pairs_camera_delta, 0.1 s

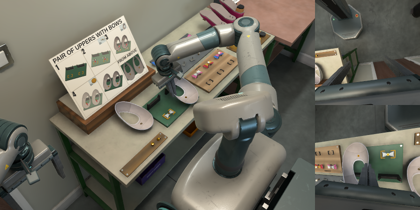R 72 -54 1387, 22 53 82, -78 60 -19, 2. L -327 240 843, 0 66 75, -65 57 -50, 128. Base. Camera 1072, 0 -66 -75

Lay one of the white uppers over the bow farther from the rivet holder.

R: position x=+0 y=+0 z=+0 grip=+20 | L: position x=+0 y=+0 z=+0 | base forward=+0 left=+0 turn_left=+0.0
